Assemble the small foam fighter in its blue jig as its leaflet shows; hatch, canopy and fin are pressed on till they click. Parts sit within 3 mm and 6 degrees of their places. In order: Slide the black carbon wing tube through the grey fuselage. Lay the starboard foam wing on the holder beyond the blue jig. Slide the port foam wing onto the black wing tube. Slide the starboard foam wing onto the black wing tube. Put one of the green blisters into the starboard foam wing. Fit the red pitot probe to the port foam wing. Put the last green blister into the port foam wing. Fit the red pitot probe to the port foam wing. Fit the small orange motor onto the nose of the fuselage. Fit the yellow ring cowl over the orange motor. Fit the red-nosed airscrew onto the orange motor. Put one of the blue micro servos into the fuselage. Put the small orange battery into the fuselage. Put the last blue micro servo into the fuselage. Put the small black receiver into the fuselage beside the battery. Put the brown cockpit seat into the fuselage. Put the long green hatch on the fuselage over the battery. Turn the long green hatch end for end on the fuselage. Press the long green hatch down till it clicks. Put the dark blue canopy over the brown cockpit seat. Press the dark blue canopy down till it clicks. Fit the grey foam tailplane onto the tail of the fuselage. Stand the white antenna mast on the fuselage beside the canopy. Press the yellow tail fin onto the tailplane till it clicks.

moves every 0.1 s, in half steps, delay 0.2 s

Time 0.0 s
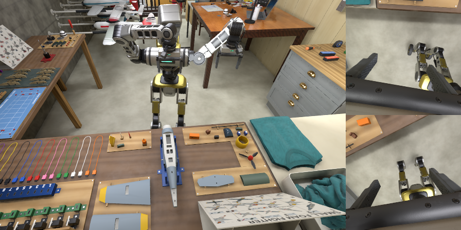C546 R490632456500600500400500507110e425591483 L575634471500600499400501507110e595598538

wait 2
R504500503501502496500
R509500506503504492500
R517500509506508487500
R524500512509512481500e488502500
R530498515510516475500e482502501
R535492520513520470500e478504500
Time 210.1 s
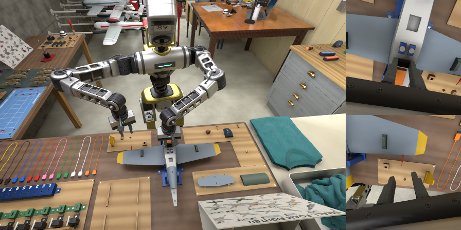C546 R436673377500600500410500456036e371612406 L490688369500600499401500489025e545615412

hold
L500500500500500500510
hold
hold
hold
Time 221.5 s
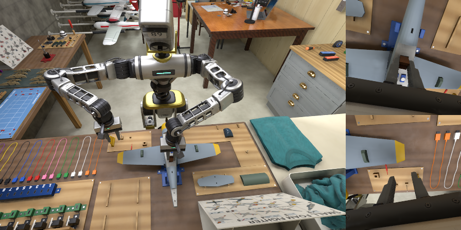C546 R423673368500600500404500471036e363612408 L493686350496600494401495489019e555612387

L500508498
L500508500
L500508500
L500508500
L500508498
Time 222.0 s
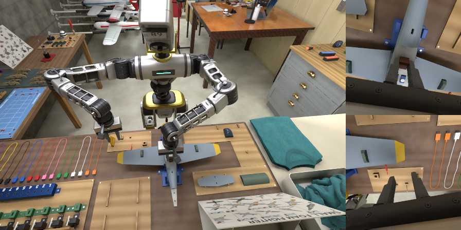C546 R423673368500600500404500471036e363612408 L493687349500600500401500488019e552613386

hold
L500502500
hold
hold
hold
hold
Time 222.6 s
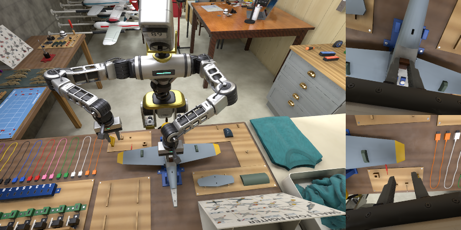C546 R423673368500600500404500471036e363612408 L493689349500600499401500489019e552614386

hold
hold
L502502500500500500511
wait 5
L500500500
hold
hold
hold
L502490500500502500500
L510462500500506500500
L528446497500512500500
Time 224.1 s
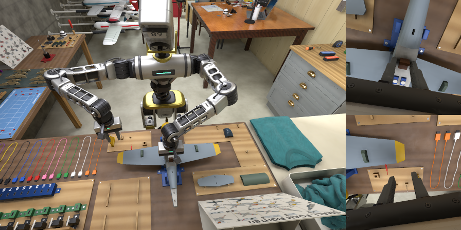C546 R423673368500600500404500471036e363612408 L493689349500600500401500489030e552613386

L558460493500524500500e549474518
L584482492500534500500
L594496490500538500500
L592500490502538500500
L592502490502538500500
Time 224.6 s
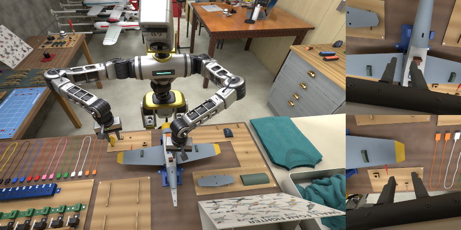C546 R423673368500600500404500471036e363612408 L507680348500600499400500509030e566609391

L592502490500538500500e553500530
L594504490500538500500
L592502490500540500500
L592504492500540500500
L592502490500538498500
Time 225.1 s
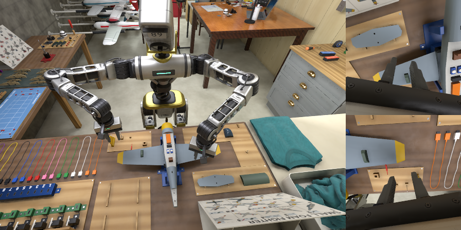C546 R423673368500600500404500471036e363612408 L532681345499600500410500544030e580611399

L594502490500538498500
L592504490500538500500e529502527
L592504490500538500500
L592502490500538500500
L594504490500540498500
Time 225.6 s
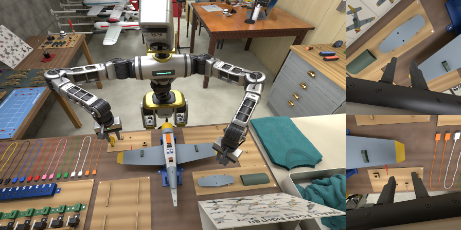C546 R423673368500600500404500471036e363612408 L557681342499600500431500573030e589613407

L592504490500540498505
L592504490500538500500
L592510490500538500510e504508504
L592520490500538500500
L586538490498536498524
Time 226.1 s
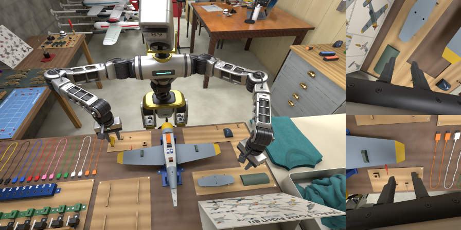C546 R423673368500600500404500471036e363612408 L582682340499600500461499592045e593616410

L568568493498530498500
L548584494500520498506
L524582495500510500500
L508562498500506500500
L502532500
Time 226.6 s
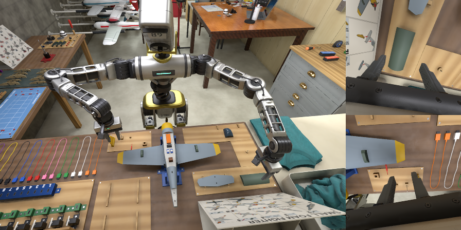C546 R423673368500600500404500471036e363612408 L600698338500600500486499599075e590627407

hold
hold
hold
hold
L498520494
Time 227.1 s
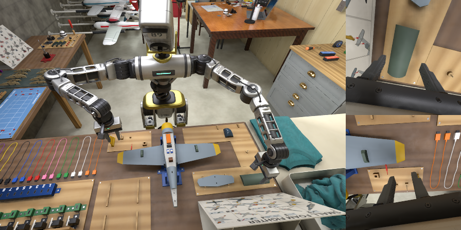C546 R423673368500600500404500471036e363612408 L601704338500600500488500599075e589629406

L496538490498500500500
L494548492
L498542496
L500526500
hold
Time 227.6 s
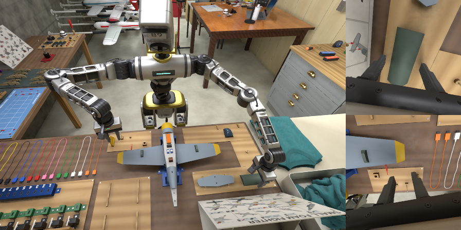C546 R423673368500600500404500471036e363612408 L600713336500600500488500599075e584635403

hold
L500500500500502498497
Le498492496
L500500500500500500497
hold
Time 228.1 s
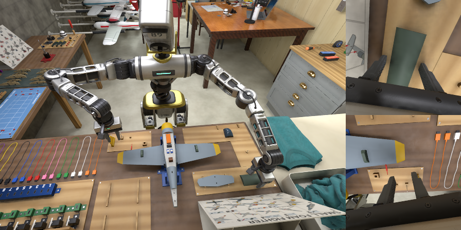C546 R423673368500600500404500471036e363612408 L600714336501600500489500599072e584635403

L500500500500500500497
hold
L500498500500500500497
hold
L500500500500500500497
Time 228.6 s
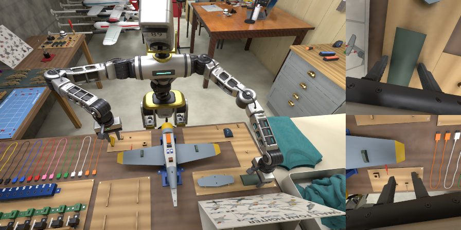C546 R423673368500600500404500471036e363612408 L600714336500600500489500599063e584635403

hold
L500500500500500500497
hold
L500500500500500500497
hold
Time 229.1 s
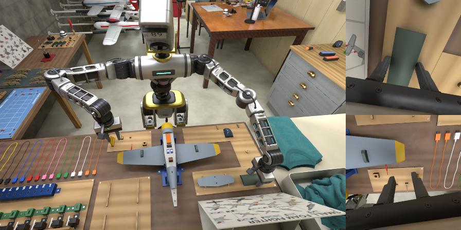C546 R423673368500600500404500471036e363612408 L600714336500600500489500599057e584635403

L500500500500500500497
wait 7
L492474502500496500500
L480450507500490500500
L457450518500480500500
L431466527500470500500
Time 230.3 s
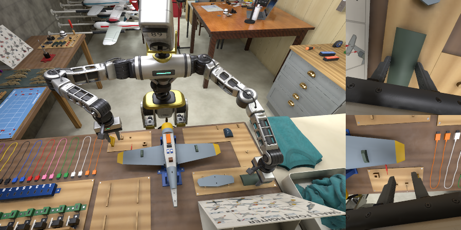C546 R423673368500600500404500471036e363612408 L599710337500600499487501599054e587630405

L419474530500464500500
L419476532502462502500e517468517
L419476532502464502500
L417476532500464502500
L417478532500462500500
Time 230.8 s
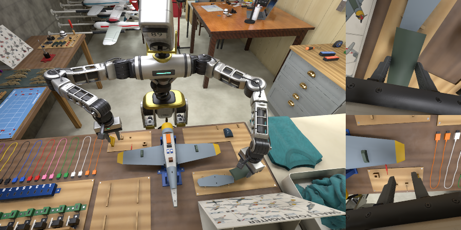C546 R423673368500600500404500471036e363612408 L580701344501600499458501591054e594622411

L419476530502462500500
L419476530502464502500
L419476530500464502500
L419476532500464500500e487482487
L419476532502462500500e483478483
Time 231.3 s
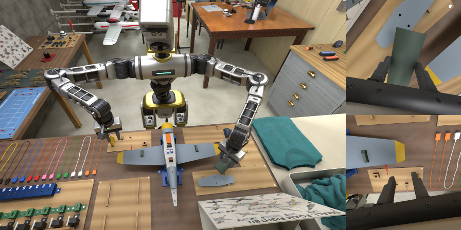C546 R423673368500600500404500471036e363612408 L556694353500600499428501569054e594618411

L419476532502462502500e479482479
L419476530502464502500
L419476530500464500500
L419476530500464500500
L419474530500464500500
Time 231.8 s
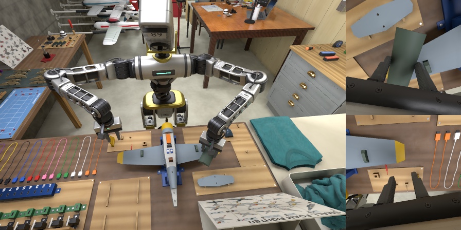C546 R423673368500600500404500471036e363612408 L536688361500600500410500544054e588613405

L419476532500462500500e457480468
L417476532500462502500e453478468
L419476530500464502500
L419476530502464502500
L423482529502464500500
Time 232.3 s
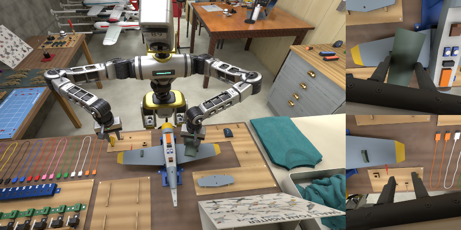C546 R423673368500600500404500471036e363612408 L514681369500600500401500511054e577608397

L445506520500474500500
L470530511500486500500
L490528504
hold
hold
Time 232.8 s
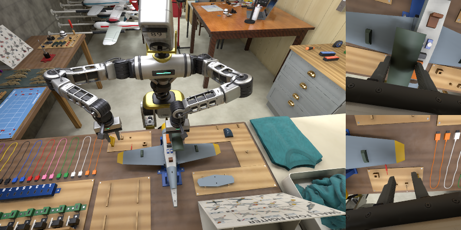C546 R423673368500600500404500471036e363612408 L500682374501600501401501488054e567609392

hold
L484502497
L466504495
L458506494e459500484
L462506494502500502500e465498487
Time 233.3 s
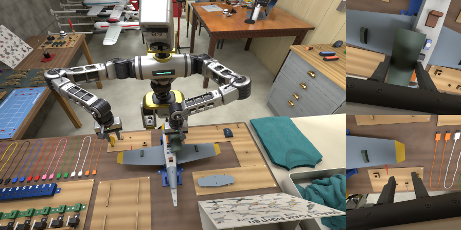C546 R423673368500600500404500471036e363612408 L496683374500600501401500489054e564610390

L474510495e476506491
L484514499
hold
hold
hold
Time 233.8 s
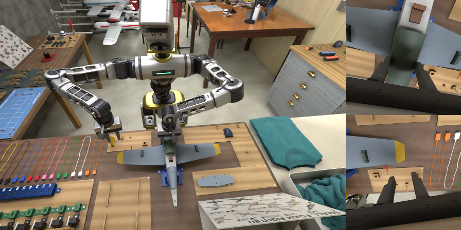C546 R423673368500600500404500471036e363612408 L490686373499600502401500489054e558611388

L500504498
L500508498
L500510500
L500510500
L500508500500500498500
L500508502
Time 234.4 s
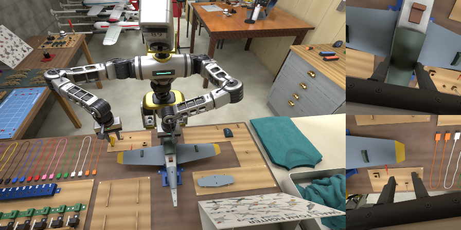C546 R423673368500600500404500471036e363612408 L490687373499600501401499489054e558612388

L502506502500500500497
hold
hold
hold
hold
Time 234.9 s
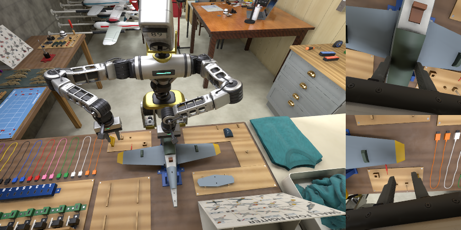C546 R423673368500600500404500471036e363612408 L490688373500600501401500489053e558612388

L502504500500500500490
L502502502500500500515
hold
L500504500
hold
L500496500
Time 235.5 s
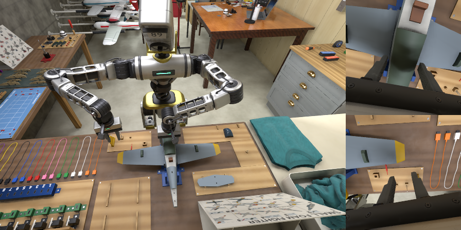C546 R423673368500600500404500471036e363612408 L490688373500600501401500489068e558612388

L500486500
L500476500
L500482500
hold
hold
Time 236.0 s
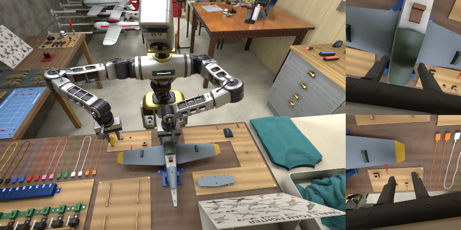C546 R423673368500600500404500471036e363612408 L490685373500600501401500489068e558611388

L500500500500500500466
hold
L498498500
hold
L500500500500500500488
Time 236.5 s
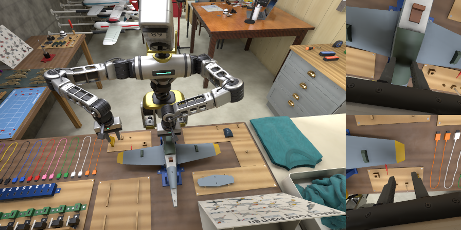C546 R423673368500600500404500471036e363612408 L490685373500600501401500489034e558611388

L502502500
L500506500
L500508500
L500510500
L500514500
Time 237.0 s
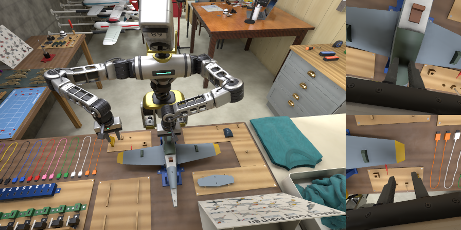C546 R423673368500600500404500471036e363612408 L490685373500600501401500489022e558611388

L500518500
L500520500
L500522500
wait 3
L502514500
L502506500
L500502500
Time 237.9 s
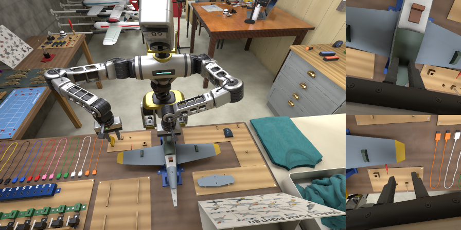C546 R423673368500600500404500471036e363612408 L490685373499600500401499489021e558611388

L500498500502500498540
L500498500500500498540
L500498500500500500540
L500498500500500500540
L500498500500500500540
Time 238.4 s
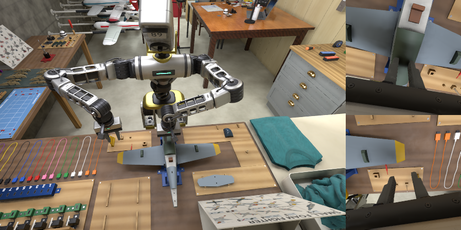C546 R423673368500600500404500471036e363612408 L490685373500600501401500489022e558611388

L500500500500500500523
hold
hold
hold
L500502500
L500506500
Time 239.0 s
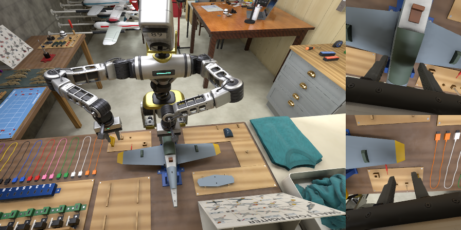C546 R423673368500600500404500471036e363612408 L490684373500600501401500489068e558611388

L500512500
L500516500
L500516500
L500512500
L500508500
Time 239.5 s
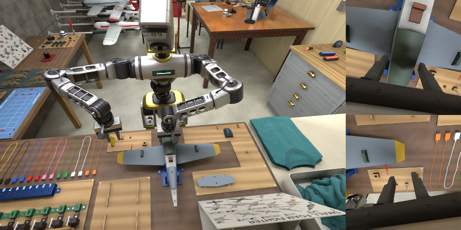C546 R423673368500600500404500471036e363612408 L490687373500600501401500489068e558613388

hold
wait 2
L498498500
L498496500
hold
hold
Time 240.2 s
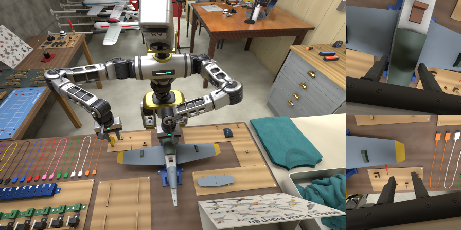C546 R423673368500600500404500471036e363612408 L490688373500600501401500489068e557613388

L500500500500502500497
hold
L500500500500500500497
hold
L500500500500500500497
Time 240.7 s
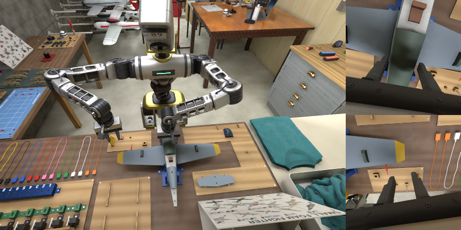C546 R423673368500600500404500471036e363612408 L490688373500600501401500489062e557613388

hold
L500500500500500500497
hold
L500500500500500500497
hold
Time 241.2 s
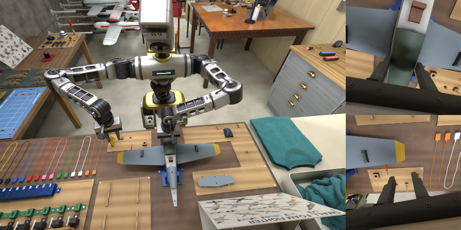C546 R423673368500600500404500471036e363612408 L490688373500600501401500489056e557613388

L500500500500500500497
hold
L500504500500500500497
hold
hold
hold
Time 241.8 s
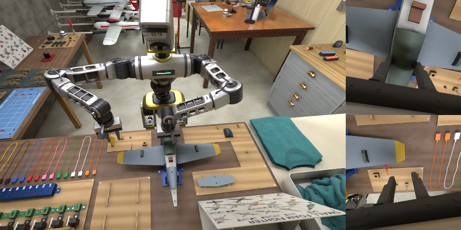C546 R423673368500600500404500471036e363612408 L490688373500600501401500489051e557613388

hold
hold
L500500500
hold
L500502500500500500497
hold
L500500500
hold
L500502500500500500497
L500502500
L500502500500500500521
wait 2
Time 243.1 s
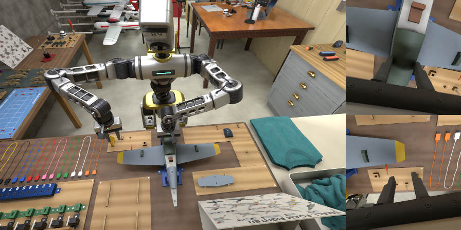C546 R423673368500600500404500471036e363612408 L490687373500600501401500489047e557612388

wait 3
L500502500
L500508500
L502512502
L502508502
hold
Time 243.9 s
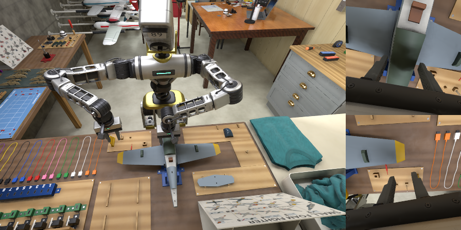C546 R423673368500600500404500471036e363612408 L490688373500600501401500489068e557613387

L500500500502500500497
hold
hold
L500500500500500500497
hold
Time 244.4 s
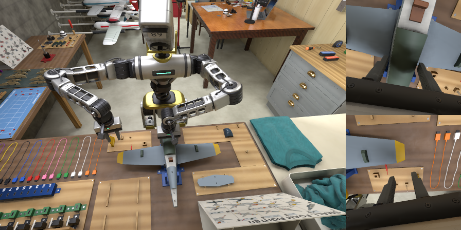C546 R423673368500600500404500471036e363612408 L490689373500600502401500489065e557614387

L500500500500500500497
hold
L500500500500500500497
hold
L500502500500500500497
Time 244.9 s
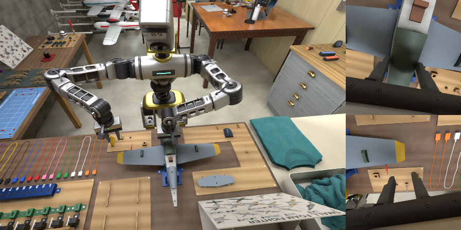C546 R423673368500600500404500471036e363612408 L490689373500600502401500489057e557614387

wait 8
L502502500500500500512
hold
hold
hold
hold
hold
hold
hold
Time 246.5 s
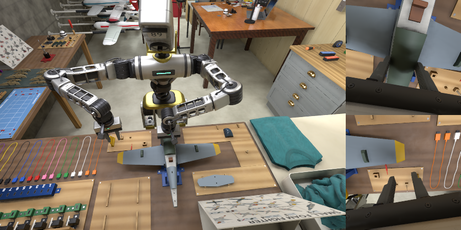C546 R423673368500600500404500471036e363612408 L490689373500600502401500489068e558614388

hold
hold
L500498498
L500494498498498500500
L500492498
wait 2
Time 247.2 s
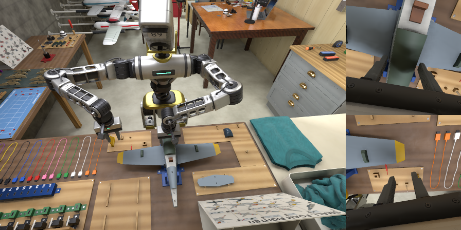C546 R423673368500600500404500471036e363612408 L490688373500600501401500488068e558613388

L500500500500500500497
hold
hold
L500500500500500500497
hold
L500500500500500500497
